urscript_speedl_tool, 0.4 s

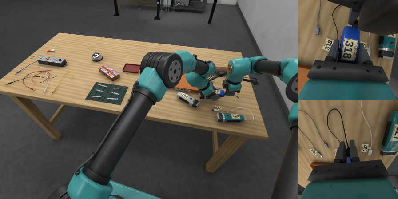R 459 638 605, 19 98 5, -5 6 -100, 12. L 386 665 616, 75 66 -5, -5 -1 -100, 47. Camera 718, 0 76 66, 100 0 0

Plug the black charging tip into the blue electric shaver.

speedl(in_tool([0.007, 0.002, -0.001, 0.00, 0.00, 0.00]), a=5) # right
rq_move(255) # right
speedl(in_tool([0.000, 0.000, 0.000, 0.00, 0.00, 0.00]), a=5) # left
rq_move(171) # left
